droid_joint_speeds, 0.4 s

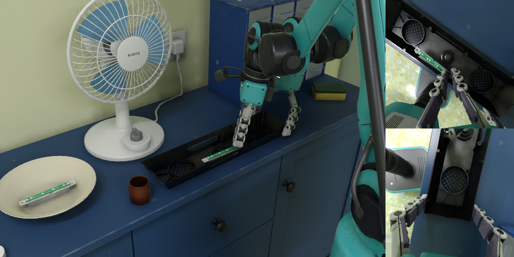R joints 26 28 157 14 92 -97, 406 -289 23, 8 23 -97, 95 -32 0, 100. L joints -44 33 141 -11 89 73, 425 -140 51, 13 13 -98, 48 -88 -5, 12. Torso joints 114. Camera 37 644 599, 48 -71 -52, -83 -56 0

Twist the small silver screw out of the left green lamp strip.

[0.00, 0.00, 0.00, 0.00, 0.00, 0.00, 0.18, 0.04, -0.12, 0.08, 0.09, -0.25, -1.52, 0.92, 0.000]
